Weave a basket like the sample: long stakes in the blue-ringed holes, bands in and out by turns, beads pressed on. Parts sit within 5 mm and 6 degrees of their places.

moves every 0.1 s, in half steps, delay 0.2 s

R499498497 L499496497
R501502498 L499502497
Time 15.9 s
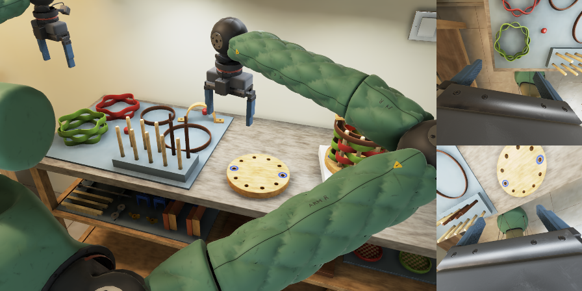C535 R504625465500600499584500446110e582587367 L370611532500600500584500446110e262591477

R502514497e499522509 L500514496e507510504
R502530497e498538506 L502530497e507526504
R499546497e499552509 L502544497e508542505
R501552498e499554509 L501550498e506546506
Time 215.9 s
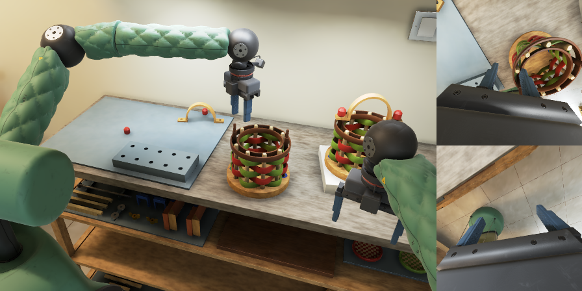C535 R573649388499600499584500446110e585643273 L512639494500600500555500416046e387587504

L448520595502530501500e467544529
L448522595502530501500e468544527
L448522595500530500500e470542524
L448522595500530500500e473540520
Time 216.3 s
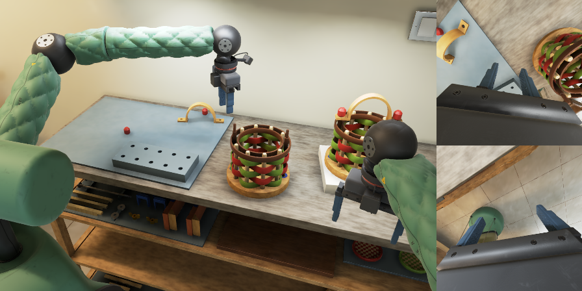C535 R573649388499600499584500446110e585643273 L501643514500600500535500406046e376595510

L448520595500530500500e474538519
L446522594502530501500e476540518
L445522596502530501500e479538518
L447522590501528498500e480536516
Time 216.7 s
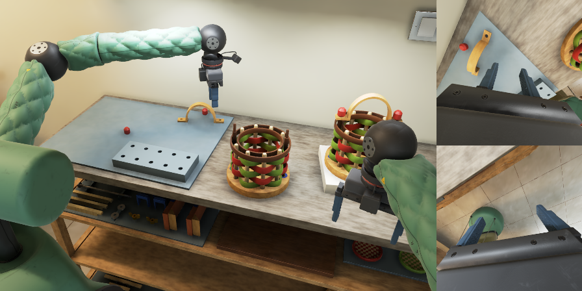C535 R573649388499600499584500446110e585643273 L491648533500600499514499401046e367602514

L452522581501524498500e480534513
L465528554500518500500e492532512
L479530529502510501500e501528510
L492526509e507520507
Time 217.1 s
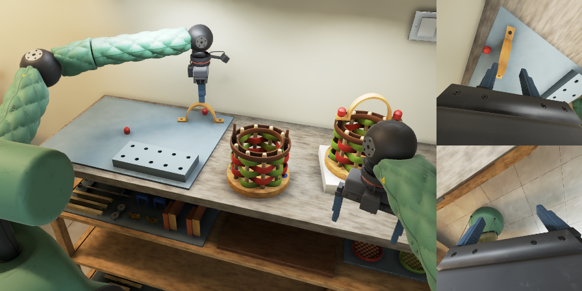C535 R573649388499600499584500446110e585643273 L481654551500600500495500400046e360608517

L496516502e509512504
hold
hold
hold
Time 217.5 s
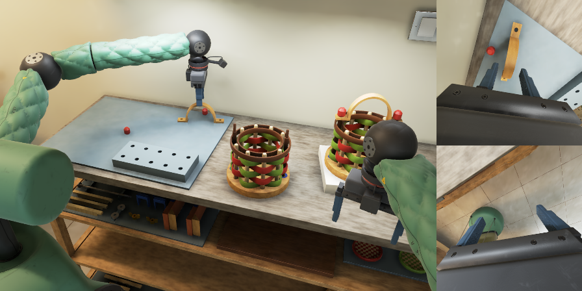C535 R573650388499600499584500446110e585643273 L480659554500600501492501400046e358611518

hold
L498504499
L498512499
L498524499
L498530499
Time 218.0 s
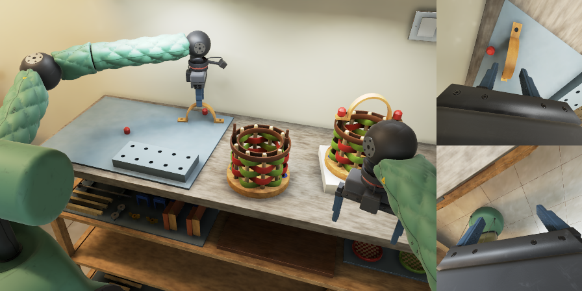C535 R573649388499600499584500446110e585643273 L480660554500600501493501400046e358612518

L498528499
L497520501
hold
L497500498
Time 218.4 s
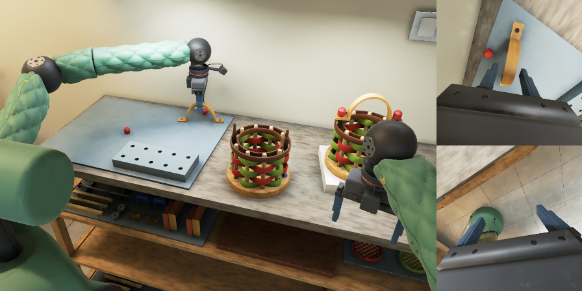C535 R573650388499600499584500446110e585643273 L480666554500600501493501400046e358615519

L497496498498500499460
L497498498498500499460
L497498501500500500460
hold
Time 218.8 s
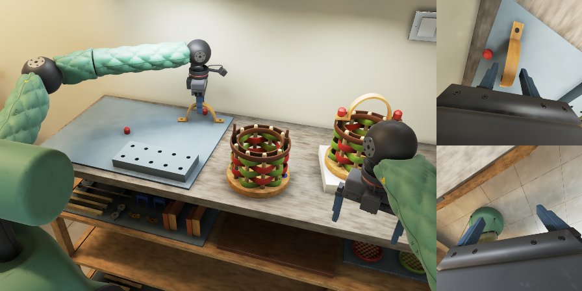C535 R573649388499600499584500446110e585643273 L480666554500600500493500400046e358615519

hold
hold
L497498498500500500468
hold
